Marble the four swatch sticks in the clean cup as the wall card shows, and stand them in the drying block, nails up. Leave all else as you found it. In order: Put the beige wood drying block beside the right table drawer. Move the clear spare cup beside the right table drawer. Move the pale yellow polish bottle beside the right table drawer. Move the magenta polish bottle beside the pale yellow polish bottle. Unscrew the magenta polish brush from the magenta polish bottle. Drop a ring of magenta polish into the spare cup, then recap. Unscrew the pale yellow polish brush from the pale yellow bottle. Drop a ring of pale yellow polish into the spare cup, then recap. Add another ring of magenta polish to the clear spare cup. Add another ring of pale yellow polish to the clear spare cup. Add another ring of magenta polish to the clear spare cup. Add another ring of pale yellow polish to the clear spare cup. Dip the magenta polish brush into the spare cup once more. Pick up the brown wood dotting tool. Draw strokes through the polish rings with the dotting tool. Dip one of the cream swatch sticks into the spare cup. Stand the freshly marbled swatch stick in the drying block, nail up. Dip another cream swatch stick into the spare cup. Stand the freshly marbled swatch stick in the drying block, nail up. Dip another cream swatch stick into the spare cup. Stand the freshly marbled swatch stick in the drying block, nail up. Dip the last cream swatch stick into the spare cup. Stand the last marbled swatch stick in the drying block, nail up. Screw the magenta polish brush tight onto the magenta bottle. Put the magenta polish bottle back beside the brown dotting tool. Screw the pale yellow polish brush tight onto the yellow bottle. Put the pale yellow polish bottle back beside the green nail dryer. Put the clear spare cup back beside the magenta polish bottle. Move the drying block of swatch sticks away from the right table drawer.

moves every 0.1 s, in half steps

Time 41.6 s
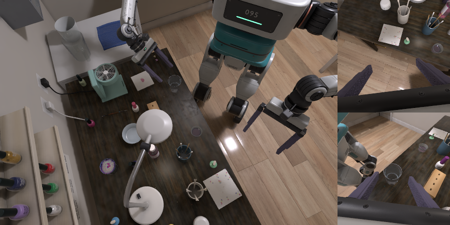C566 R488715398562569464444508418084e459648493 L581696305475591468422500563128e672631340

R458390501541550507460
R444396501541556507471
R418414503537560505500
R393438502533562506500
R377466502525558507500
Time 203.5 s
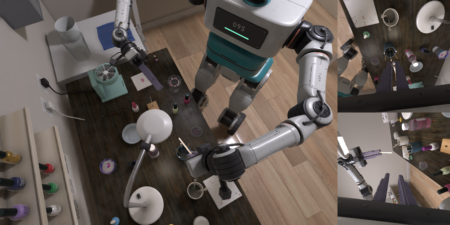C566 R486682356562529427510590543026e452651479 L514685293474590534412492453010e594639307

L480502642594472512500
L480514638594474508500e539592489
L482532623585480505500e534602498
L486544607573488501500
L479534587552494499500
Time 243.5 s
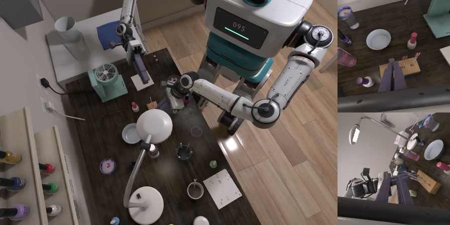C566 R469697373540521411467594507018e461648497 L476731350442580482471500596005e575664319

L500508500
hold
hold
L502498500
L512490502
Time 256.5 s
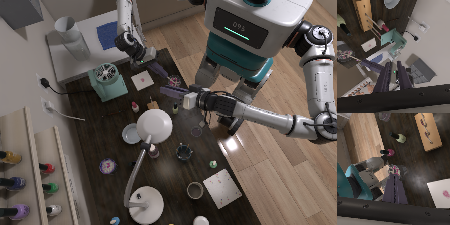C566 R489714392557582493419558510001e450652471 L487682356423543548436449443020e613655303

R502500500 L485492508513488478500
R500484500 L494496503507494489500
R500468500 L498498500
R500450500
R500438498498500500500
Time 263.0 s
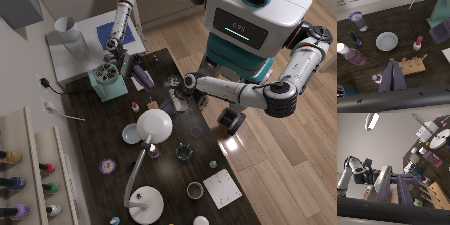C566 R475691361564510424460589478018e453659480 L479723343443580482470500595005e575635319

L494518499
hold
L500502500500500500500
hold
hold
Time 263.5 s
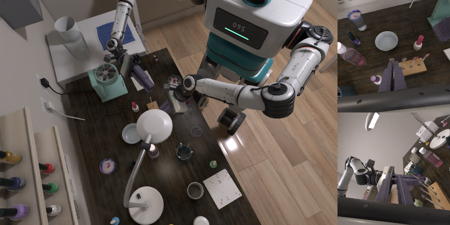C566 R475691361564510424460589478018e453659480 L479724343442580482470500596005e574637319

hold
L500502498500502500500e498494502
L498504496
L500504498
L500506500
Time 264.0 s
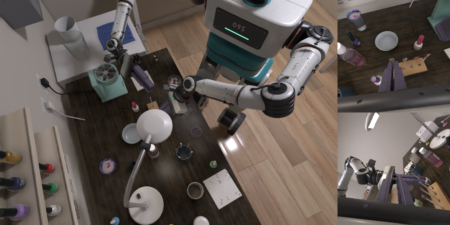C566 R475691361564510424460589478018e453659480 L479725343442580483471500596005e574637319

L500508500
L500508500
L500508502
L500510500
L500512500
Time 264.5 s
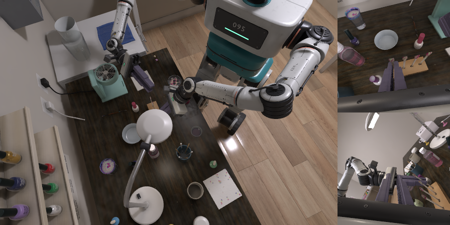C566 R475691361564510424460589478018e453659480 L478727343442580483471500596005e573638319

L500508500
hold
hold
L500508500
L500514500
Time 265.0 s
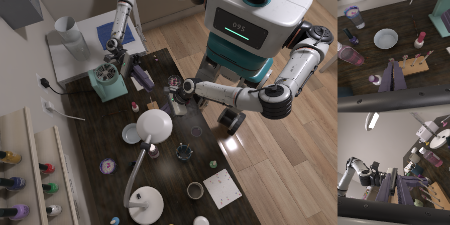C566 R475691361564510424460589478018e453659480 L479729343442580483471500596005e573640319

L500516500
L500512500500500500510
L500508500
hold
hold
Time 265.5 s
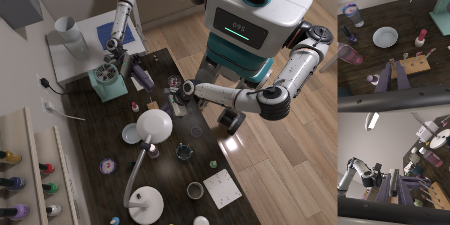C566 R475691361564510424460589478018e453659480 L478732343442580483471500596015e573642319

L502498500
L508494503
L517486506
L529476508
L538470509e523470487
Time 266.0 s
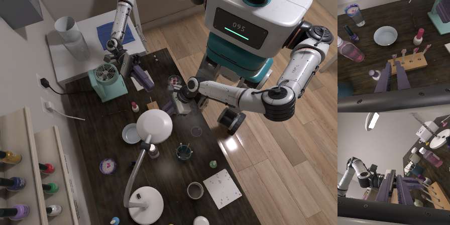C566 R475691361564510424460589478018e453659480 L483728344442580483471500596015e575640317

L538470511e521472489
L536476510e519476491
L525482509
L517488504
hold
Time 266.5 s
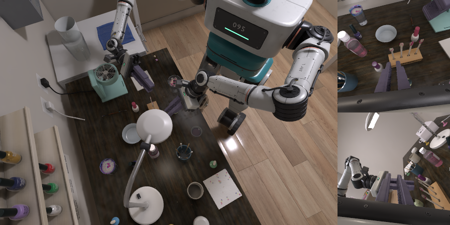C566 R475691361564510424460589478018e453659480 L491723347442580483471500596015e580634315

L502498500
hold
hold
B500500501
B498500510
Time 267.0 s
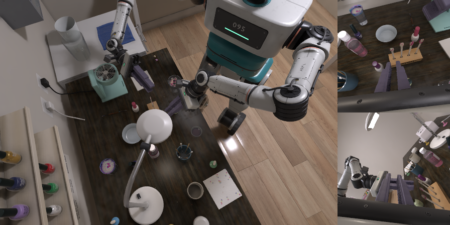C566 R475691361564510424460589478018e453659480 L491722346442580483471500596015e580634315

B495500525
R502500500500498500500 B491500542
R504500498 L502500500 B488499555
L502500498 B486499563
L502500500 B486499566
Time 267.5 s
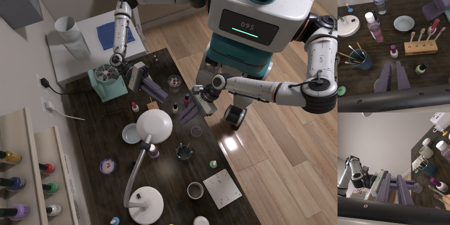C566 R490691348576510436465589472018e449660462 L507723337446580474456500590015e601634321

B487499563
B489500554
B492500541
B495500524
R498500500 L498500500 B497500505
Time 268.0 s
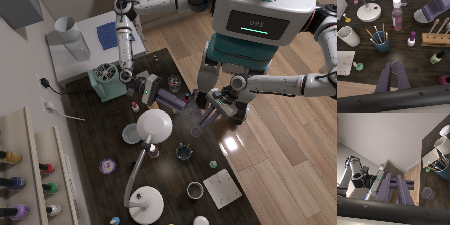C566 R509691338587510451470589466018e447659442 L528722330451580464440500580015e623634330

R496500502 L496500501 B493500484
B485500465
R497498504 L499500504 B479501453
R499498504500502500500 L499498504 B478501451
R500500500500502500500 B481501459
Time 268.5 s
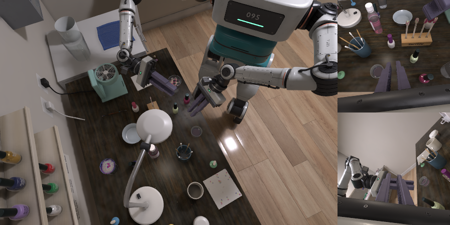C566 R498691359578510438466589471018e452659467 L516722348447580472453500588015e612634334

B489500476
R502500498
L501502496
L502502498
hold
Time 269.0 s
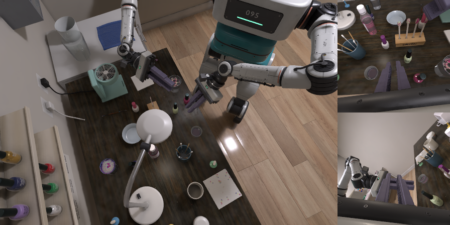C566 R497691362577510436465589472018e454659476 L515723351446580473455500589015e609634336

R500500500
hold
hold
hold
R515502506493492509516 L505504505501512490540
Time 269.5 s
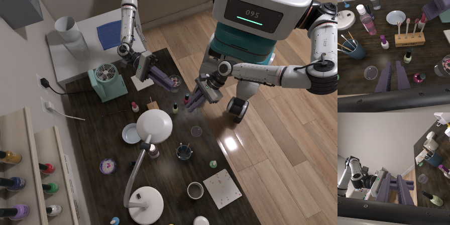C566 R497691362577510437464589471018e454659475 L515723351447580474456500590015e609634336

R532504510484484518500 L509508511503528479500
R546504514475476525500 L511506521507542477500e494452515
R553506517469472528500 L510504529509550477500e496460513
R557508521468468530500 L508502531512554480500
R555508523466466533500 L509500537517558490500
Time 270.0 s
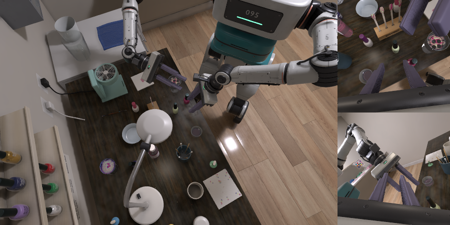C566 R511693367587517454456567440034e454661471 L517724358458591501497498600055e608626338

R555506523464464535500 L509496541522562501500e548588464
R554504525464462535500 L512496543525562509500e560626462
R552504528460458533500 L515504534527562523500e561642476
R548504530456456534500 L516508528529562535500e563636492
R542504531454454534500 L514520514525556549500e561628506
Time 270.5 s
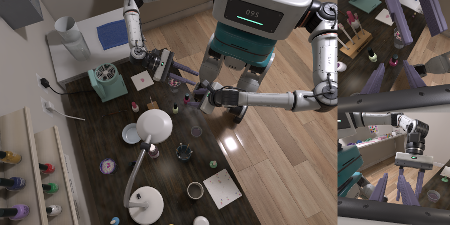C566 R525694375592534479470523407034e454661464 L521724367455576547553481582055e623657331

R536504532454452534500 L510532501520544560500
R530504530452448532500 L505544491514530559500
R524504531450442533500 L499554496508518543500
R518506530448438535500 L490552503504508528500
R509508525448436535500e502484453 L485536512
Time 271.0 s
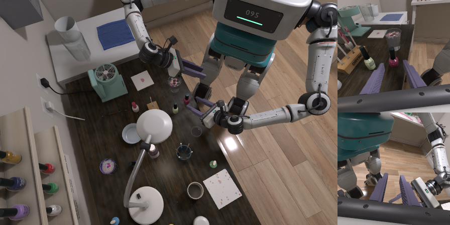C566 R531695383581559504523474406034e454661453 L520737367441550564573499568055e632684338

R501512520448434533500e504484453 L486518514
R492516515452432530500e506486453 L493506509498500500500
R485520508454430530500e508488453
R480526499454428532500 L500500500
R475534491456428532500
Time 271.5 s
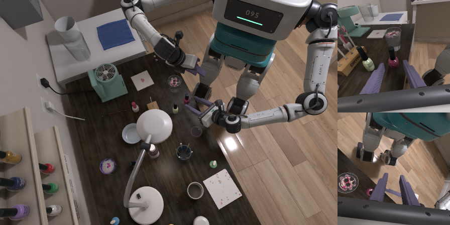C566 R528701385552584516581458460034e456657440 L519738368441550563573500568055e631686340

R468542484460428533500
R463552479464426535500
R462562471466424535500e515500462
R461566465470428534500e514504468
R465562464474438532500e513508474
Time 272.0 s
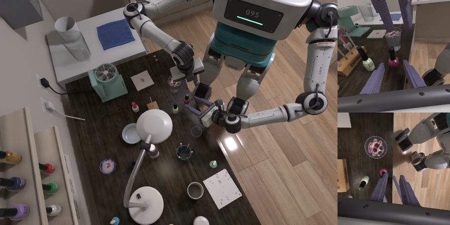C566 R518717377513599509593485533034e460657429 L519738368441550563573500568055e631686340

R472550471479450525500e508506485
R481534480484464518500
R488520487489478511500
hold
R500502498
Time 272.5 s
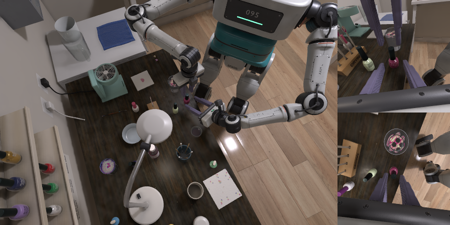C566 R514723373500600500584500555034e461658427 L519738368441550563573500568055e631686340

hold
R500500500500500500500
R500504500 L496502502
R502514498 L489510511
R503526496 L482518520
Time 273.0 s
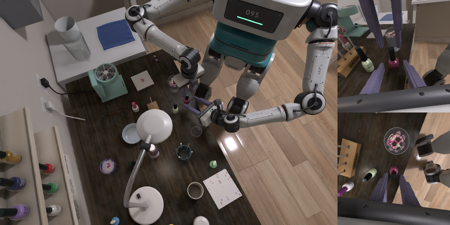C566 R514725373500600500584500555034e461659426 L518739369441550563573500568055e630686340

R502536498 L475522525
R500538500 L473522526
R500530500 L479518523
R500520498 L488512516
L495506507
